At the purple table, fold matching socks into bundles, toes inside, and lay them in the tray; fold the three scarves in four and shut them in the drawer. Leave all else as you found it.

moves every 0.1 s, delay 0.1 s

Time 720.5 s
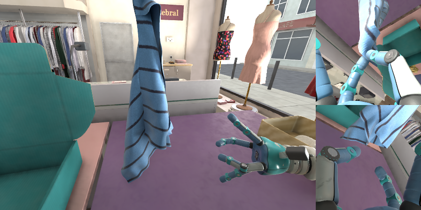C522 R539556320404507528528500596035t500476623i594500610m500524623r404500609e613536238 L491471330495598520530521407000t500505622i592500612m500493622r408500612e435451291 E497522

hold
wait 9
R491495499500496500500t500501500i502500498m500498500
R482491499500492500500t500508497i500500499m500488496r501500501
R479489500500491500500t500502499i502500498m500497499r500500499
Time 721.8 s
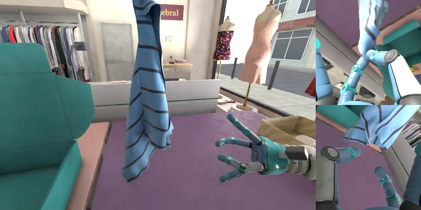C522 R537555320404507525525500597035t500476623i594500610m500524623r404500609e612536239 L491471330495598520530521407000t500505622i592500612m500493622r408500612e435451291 E497522

R479490499500491500500t500509497i501500499m500488495r501500501
R479490499500491500500t500499502i504500497m500503502r499500499
R480490499500492500500t500501500i503500497m500497500r499500499
R488493499500495500500t500496502i504500497m500506503r498500498
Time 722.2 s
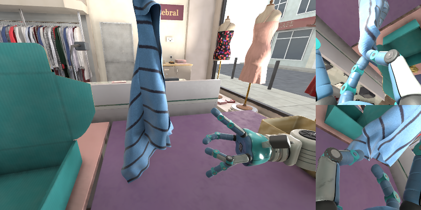C522 R528551319401507512512500599019t500483621i593500612m500515620r406500610e609535248 L491471330495598520530521407000t500505622i592500612m500493622r408500612e435451291 E497522

Rt500498501r498500498
Rr497500497
hold
hold
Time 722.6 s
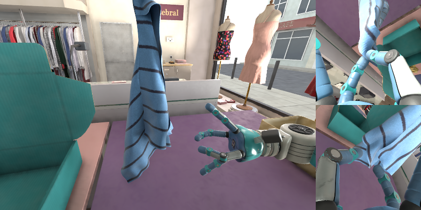C522 R525550319401507507507500600027t500479623i596500609m500520623r406500610e607535250 L491471330495598520530521407000t500505622i592500612m500493622r408500612e435451291 E497522

hold
hold
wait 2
R491500500501498503500t500498500m500502500
R482502501501496505500
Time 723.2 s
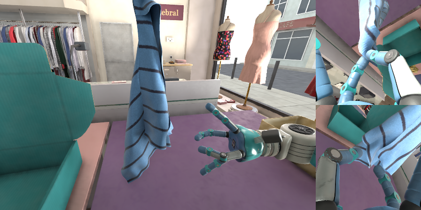C522 R524550319400507507507500600028t500479623i596500609m500521623r406500610e608535250 L491471330495598520530521407000t500505622i592500612m500493622r408500612e435451291 E497522

R478502502500495506500
R478502502500495506500e478503514
R479502501500496506500e479502513
R481502500500496505500
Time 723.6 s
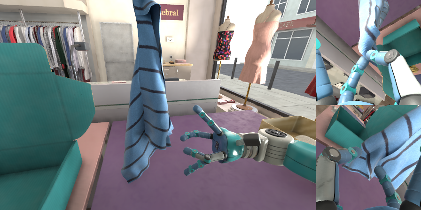C522 R515552320400497499499500600032t500477623i596500609m500522623r406500610e598537255 L491471330495598520530521407000t500505622i592500612m500493622r408500612e435451291 E497522

R485501500500498503500
R488499500
R489499499
R489498498
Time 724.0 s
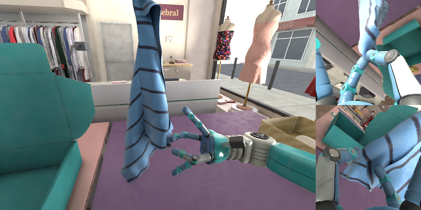C522 R508552320400493497497500600032t500477623i596500609m500522623r406500610e592538258 L491472330495598520530521407000t500505622i592500612m500493622r408500612e435451291 E497522

R489498498
R489499499
R489499499
R490499499
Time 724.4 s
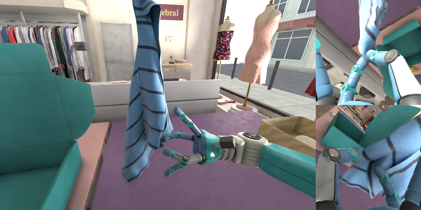C522 R503552320400493497497500600032t500477623i596500609m500522623r406500610e589539259 L491472330495598520530521407000t500505622i592500612m500493622r408500612e435451291 E497522

hold
R499498499
R500498499
hold
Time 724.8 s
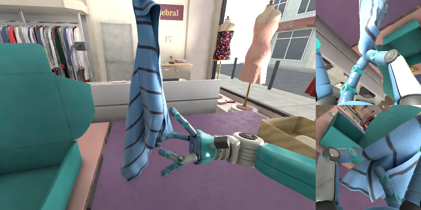C522 R501552320400493497497500600032t500477623i596500609m500522623r406500610e587539259 L491472330495598520530521407000t500505622i592500612m500493622r408500612e435451291 E497522

hold
hold
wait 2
R513497500500500499500
R525496500500500498500
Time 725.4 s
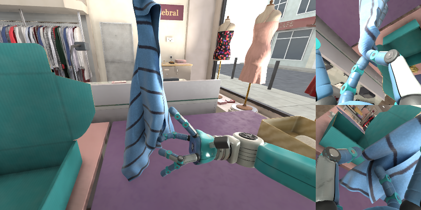C522 R502552320400494497497500600032t500477623i596500609m500522623r406500610e587539259 L491472330495598520530521407000t500505622i592500612m500493622r408500612e435451291 E497522

R530497500501500497500
R529497500501500497500
R529496500500499497500
R529496500500499498500e521492498
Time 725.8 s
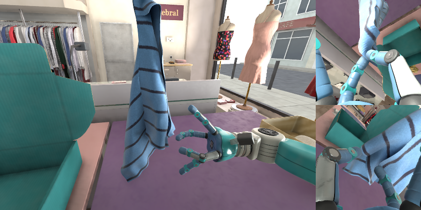C522 R515551320400498497497500600032t500477623i596500609m500522623r406500610e595537257 L491472330495598520530521407000t500505622i592500612m500493622r408500612e435451291 E497522

R529496500500500498500
R529496499500500497500
R529496500500500497500
R526496500500500498500
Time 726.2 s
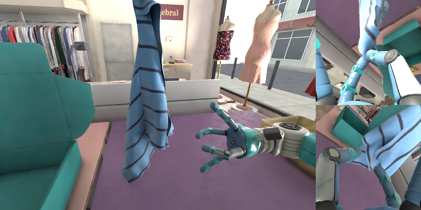C522 R528550321400502497497500600032t500477623i596500609m500522623r406500610e604534256 L491471330495598520530521407000t500505622i592500612m500493622r408500612e435451291 E497522

R517498500
hold
hold
R499498499
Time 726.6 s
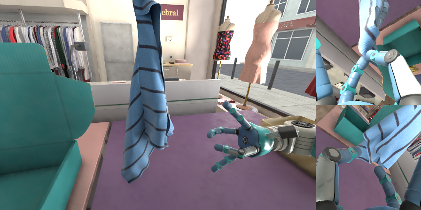C522 R534550321400504497497500600032t500477623i596500609m500522623r406500610e608532255 L491471330495598520530521407000t500505622i592500612m500493622r408500612e435451291 E497522

hold
hold
hold
hold
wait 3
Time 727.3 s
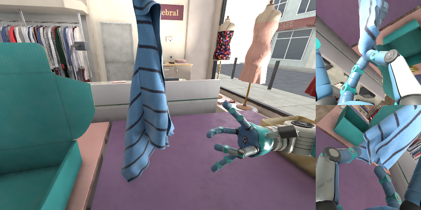C522 R534550321400504497497500600032t500477623i596500609m500522623r406500610e608532255 L491471330495598520530521407000t500505622i592500612m500493622r408500612e435451291 E497522

hold
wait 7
E502499
E516499
E544500
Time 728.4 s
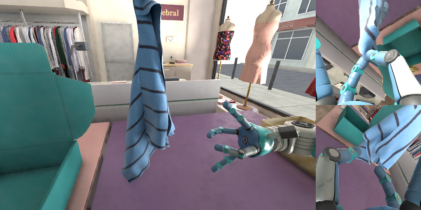C522 R534550321400504497497500600032t500477623i596500609m500522623r406500610e608532254 L492471330495598520530521407000t500505622i592500612m500493622r408500612e436451291 E497522

E578500
E606500
E619500
E615500
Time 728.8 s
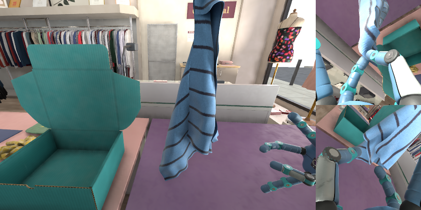C522 R563550303405504531531500595032t500477623i596500609m500522623r406500610e611532216 L527471326502598521497521402000t500505622i592500612m500493622r408500612e461451308 E517522

E593500
E559500
hold
hold
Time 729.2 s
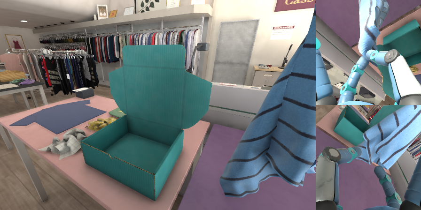C522 R587550273424504564564500576032t500477623i596500609m500522623r406500610e598532175 L561471308510598518461521410000t500505622i592500612m500493622r408500612e494451317 E539522

hold
hold
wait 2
R501499499 L499499499501504500500e497496502
R503499500 L499498499501509501500e496491502
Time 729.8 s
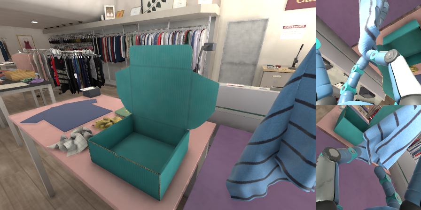C522 R588550271425504566566500575032t500477623i596500609m500522623r406500610e597532173 L563471307510598518459521411000t500505622i592500612m500493622r408500612e496451317 E540522

R503498500 L499498499501510502500e495489501
R503498500 L499498499501510502500e495488501
R503499499501501500500 L499499499501510502500e495489501
R503498499 L499498500501510502500e495489500
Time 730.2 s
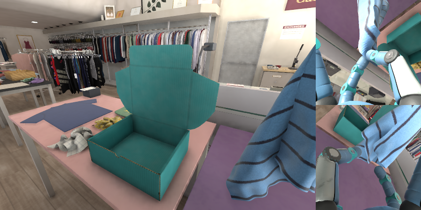C522 R590550272425504566566500575032t500477623i596500609m500522623r406500610e597531173 L563472307510598518446521419000t500505622i592500612m500493622r408500612e494446317 E540522

R503499499 L499498500501510502500e495490500
R504499500 L500498499501510501500e497489499
R503499500500501501500 L500499499501509501500e496489499
R503498500 L499498499501510502500e495490499
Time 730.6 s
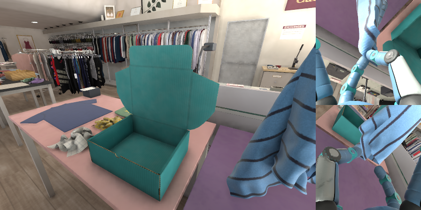C522 R591550272426503567567499574032t500477623i596500609m500522623r406500610e598531174 L563471307511598518433520428000t500505622i592500612m500493622r408500612e491441317 E540522

R503498500 L499498499501510502500
R503499500 L499498499501510502500
R503499500501501500500 L499499499501510502500
R503498500 L499499499501510502500
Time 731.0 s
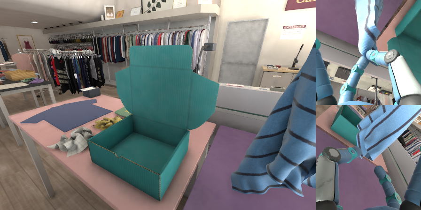C522 R593550272426502567567500574032t500477623i596500609m500522623r406500610e598531175 L563471307511598518423519440000t500505622i592500612m500493622r408500612e491439317 E540522

R503499499 L499499499501510502500
R503498499 L499498499501509502500
R503499500500500501500 L499498500501509502500
R504499500 L499498499501510502500
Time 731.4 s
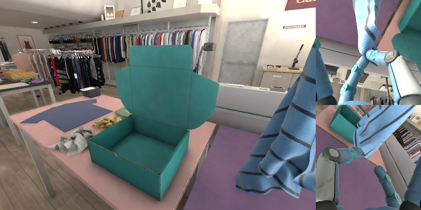C522 R595550272427502568568500573032t500477623i596500609m500522623r406500610e598531175 L563472307510598518414518452000t500505622i592500612m500492622r408500612e491439317 E540522

R503498499501501500500 L499499499501510502500
R503498499 L500499499501509501500
L500498499501506501500
hold
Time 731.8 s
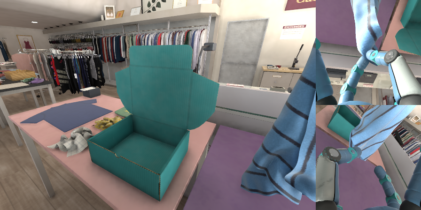C522 R596550272427501569569500573032t500477623i596500609m500522623r406500610e598531176 L563472307510598518408516465000t500505622i592500612m500492622r408500612e491440317 E540522

hold
hold
E493501
E473503
